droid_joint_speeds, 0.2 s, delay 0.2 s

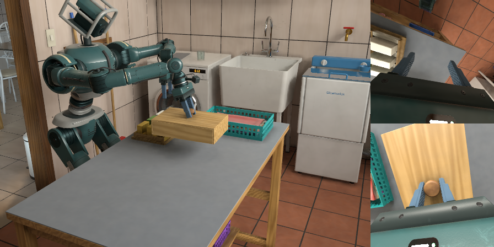R joints 93 15 -81 56 -105 84 36, 660 -105 174, 34 2 -94, 8 -100 1, 33. L joints 100 70 -94 134 -84 91 -106, 323 256 122, 0 0 -100, -19 98 0, 80. Torso joints 346. Base. Camera 1373 -1424 693, -46 82 -35, 87 48 -1

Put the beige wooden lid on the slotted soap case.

[-0.02, 0.13, 0.05, 0.31, 0.13, 0.02, -0.31, 0.99, 0.00, 0.00, 0.00, 0.00, 0.00, 0.00, 0.00, 0.27, 0.000, 0.000, 0.000, 0.00]
